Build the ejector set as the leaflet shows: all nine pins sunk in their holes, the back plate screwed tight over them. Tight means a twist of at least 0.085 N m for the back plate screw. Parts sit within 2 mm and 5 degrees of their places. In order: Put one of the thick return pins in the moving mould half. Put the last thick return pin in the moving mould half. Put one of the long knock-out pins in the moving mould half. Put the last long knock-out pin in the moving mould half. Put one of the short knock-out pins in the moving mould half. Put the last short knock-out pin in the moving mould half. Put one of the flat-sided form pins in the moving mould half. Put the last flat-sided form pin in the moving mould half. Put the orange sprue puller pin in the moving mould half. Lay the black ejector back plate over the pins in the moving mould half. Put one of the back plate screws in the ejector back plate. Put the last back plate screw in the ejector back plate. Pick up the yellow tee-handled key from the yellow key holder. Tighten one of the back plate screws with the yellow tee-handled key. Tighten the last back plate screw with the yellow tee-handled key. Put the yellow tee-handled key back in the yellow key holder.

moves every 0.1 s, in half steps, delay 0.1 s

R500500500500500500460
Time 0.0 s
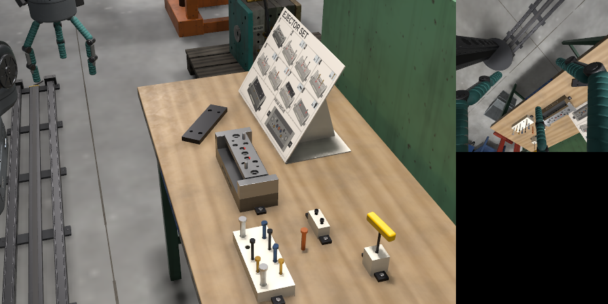C535 R403667577500600501475499597128e393561528

R512504492500500500460
R528512480500500500460
R553520467500502500460
R573526453500502500460
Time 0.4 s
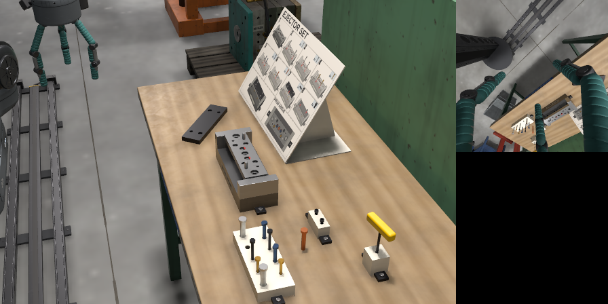C535 R406668575500600501475499597116e395561527

R583530446500502500460
R585532445500504500460
R583532446500504500460
R585532445500502500460
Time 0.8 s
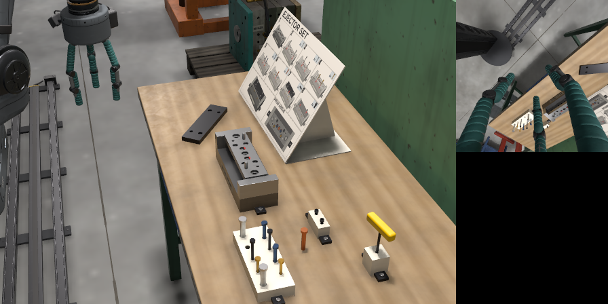C535 R426675562500600501477499597076e405562523

R585532445500502500460
R586532443
R585530445500502500500
R583530446499504498500
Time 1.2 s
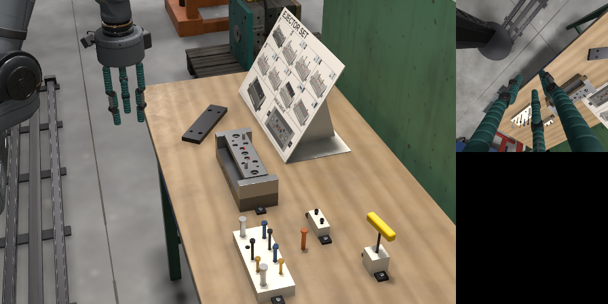C535 R442682552500600501478499598045e419564520

R585532445499504498500
R585532445
R585532445500502500500
R585532445
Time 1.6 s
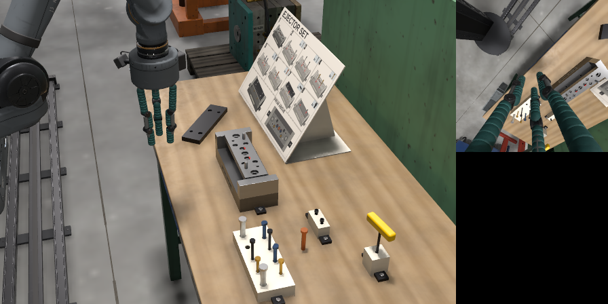C535 R463690538499600500481499598032e435568516

R586532447499504498500
R586532447
R585532445
R585532445501502497500
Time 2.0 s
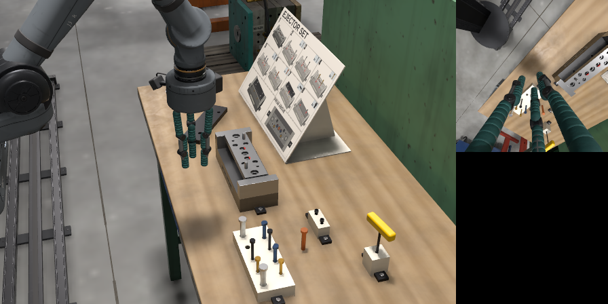C535 R482697526499600500482500598032e450575510

R581536447501504497500
R575544452
R560552463499502498500
R540560477
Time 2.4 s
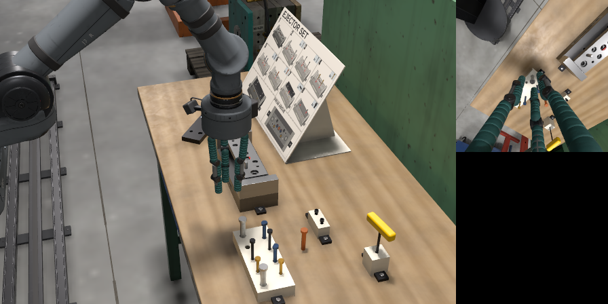C535 R498705516499600500484500599032e464585503

R521554488
R509540496501502497500
R502524499
R500512500
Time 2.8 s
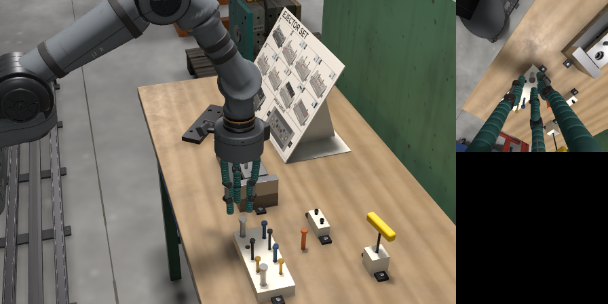C535 R504716512499600500485500599032e472595501

R499504503
hold
hold
hold
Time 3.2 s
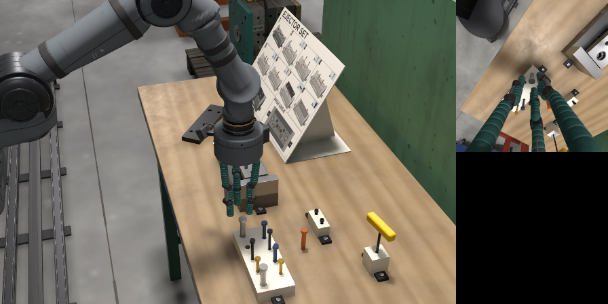C535 R504718513500600500486500599032e472596501

R506512495
R511524490
R507526492
R504520498
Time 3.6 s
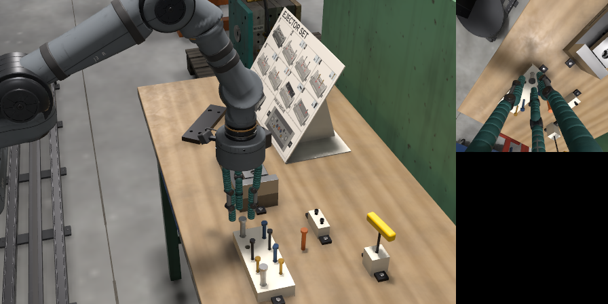C535 R505720512500600500485500599032e474598501

hold
R498502501
R498500501500498500468
R500500500
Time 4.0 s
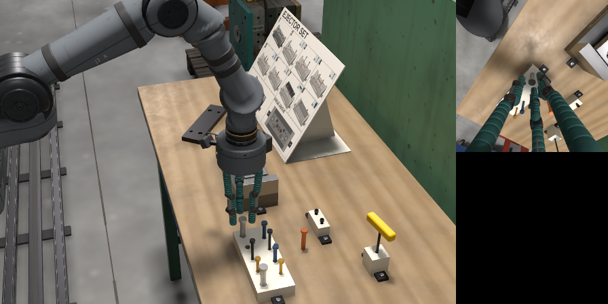C535 R505723511500600500485500599032e475600501

R500500500500500500500
R500500500
hold
hold
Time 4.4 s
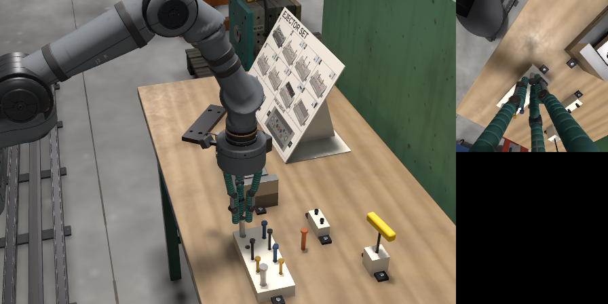C535 R505723511500600500485500599017e475600501

hold
hold
R500496500
R500478500
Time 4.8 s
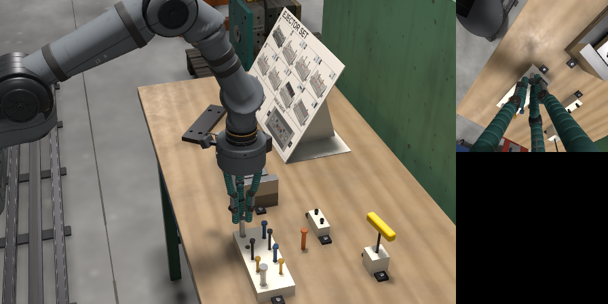C535 R505723511500600500485500599017e475600501

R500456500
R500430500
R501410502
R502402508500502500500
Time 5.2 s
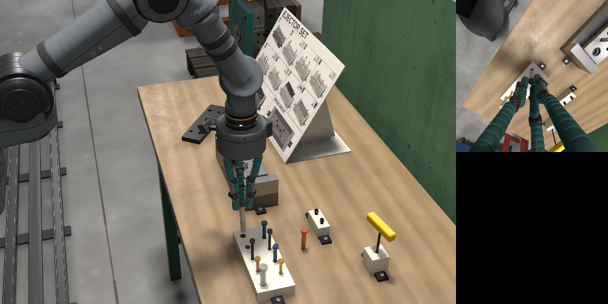C535 R505711511500600500485500599017e471593500

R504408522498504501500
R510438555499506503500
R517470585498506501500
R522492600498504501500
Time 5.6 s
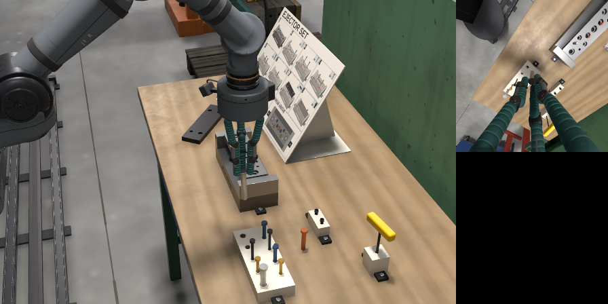C535 R506695517500600500488500599017e464584501

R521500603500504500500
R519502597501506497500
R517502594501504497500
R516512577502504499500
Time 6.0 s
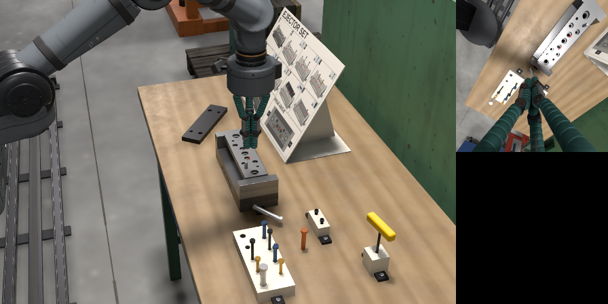C535 R511694541500600499492501600002e465593514

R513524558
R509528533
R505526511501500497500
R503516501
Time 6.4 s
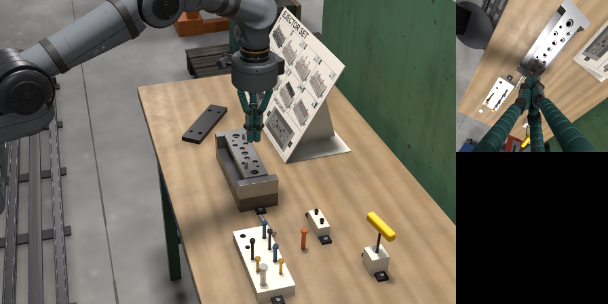C535 R513699552499600500493500600002e467605522

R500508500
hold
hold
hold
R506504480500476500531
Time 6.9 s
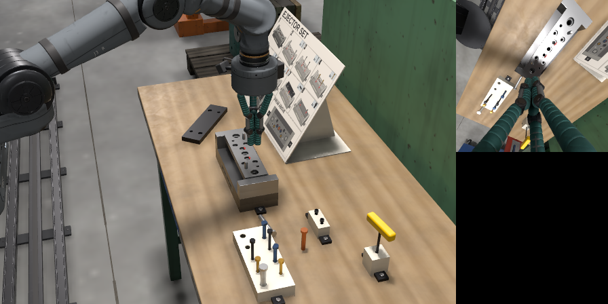C535 R513701552500600500493500600002e467606522

R513510457500450500500
R520516438501430502500
R520518433501420502500
R520520429501414502500
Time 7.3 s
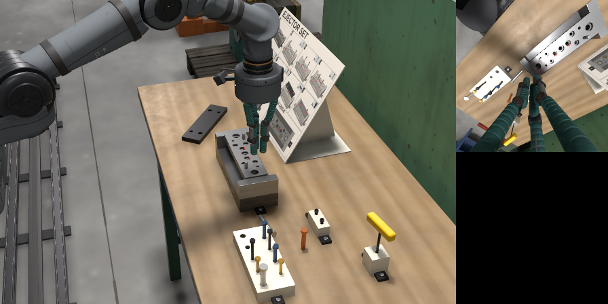C535 R515702544500600500462500592014e469605517

R519520432501414502500
R517530437501414502500
R515544447500414500500
R509562467500414500500
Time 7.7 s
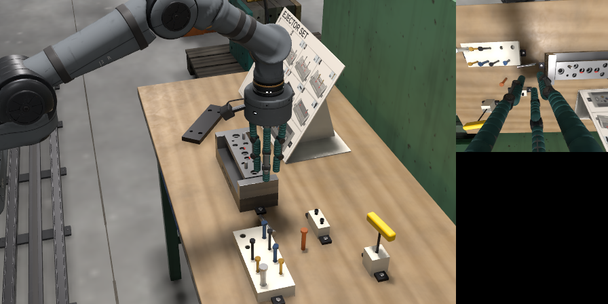C535 R520708530500600500413500550033e474605507

R503570488501414502500
R502570499500418500500
R501566502502426499500
R500552500502448499500
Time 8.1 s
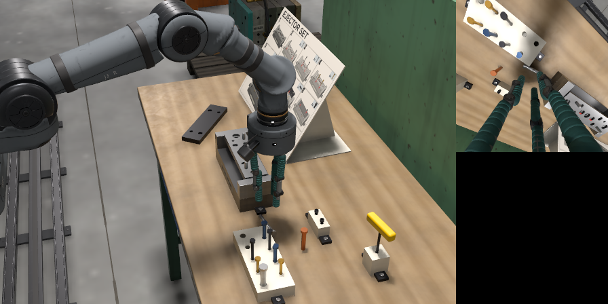C535 R521722525500600500401500488033e478615505

R499536498502472499500
R500518500500488500500
R500508500
hold
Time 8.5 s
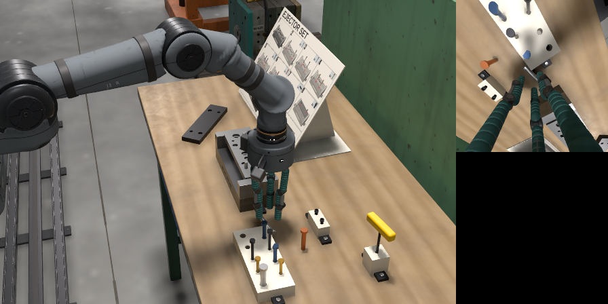C535 R521731525499600500408499462033e479622505

hold
hold
R503512497
R505526491
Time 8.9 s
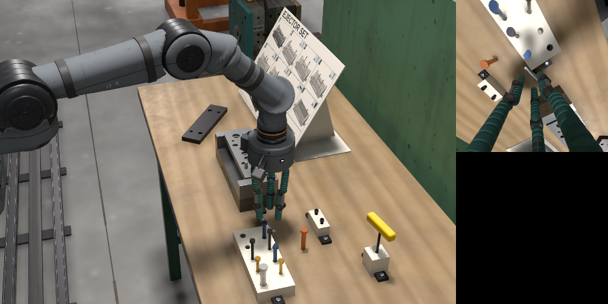C535 R521731525500600500408500462033e479622505

R504534494
R504534498
R501528502
R500520500
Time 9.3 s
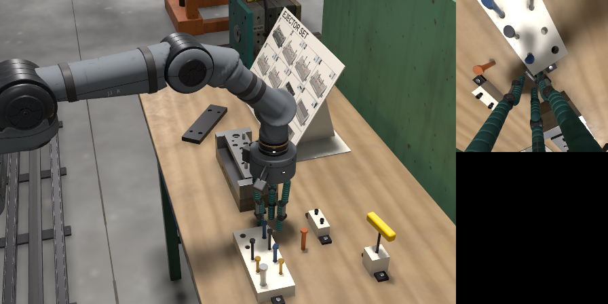C535 R522738524499600500408499462033e479629504

R500512500
hold
R500500500
R500500500500500500467
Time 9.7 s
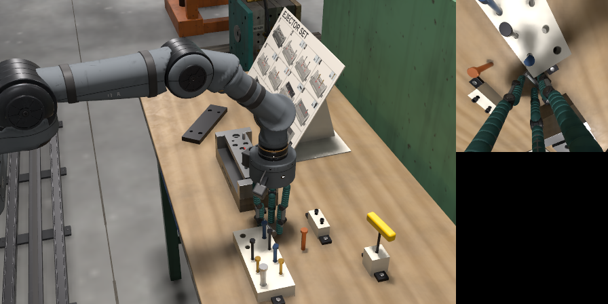C535 R522741524500600500408500462033e479632504

R500500500
hold
hold
hold
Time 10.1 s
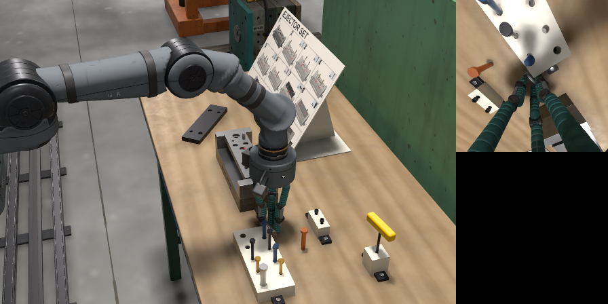C535 R522741524500600500408500462021e479632504

hold
hold
hold
R500496500
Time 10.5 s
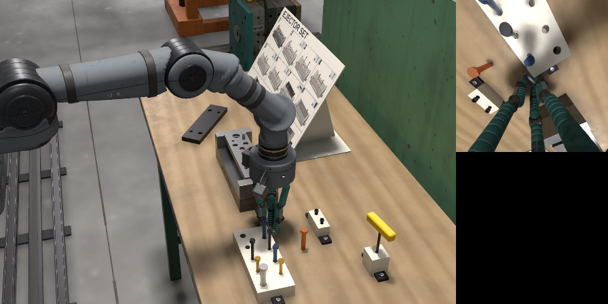C535 R522741524500600500408500462019e479632504

R500480500
R500460500
R500442500
R499432498500500500500
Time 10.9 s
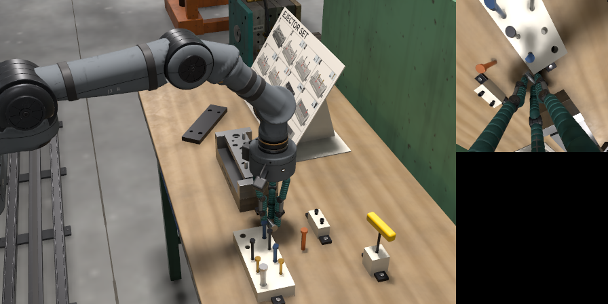C535 R522735524500600500408500462019e479627504

R500420500
R500412500
R498418501
R498430501
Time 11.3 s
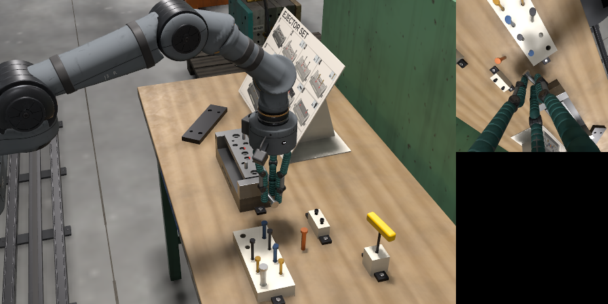C535 R522717524501600500408501462019e478612503

R500448500
R500462500
R500480500
R500492500
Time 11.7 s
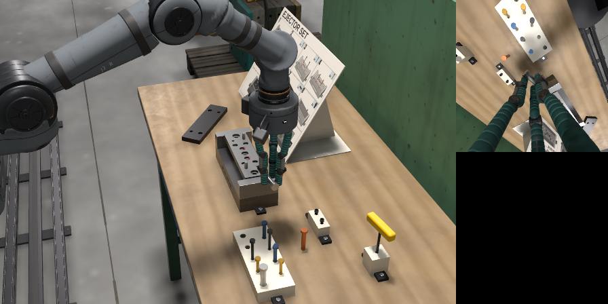C535 R522706524500600500408500462019e475604502

hold
hold
hold
R497492512506488493500
R494486525510476484500
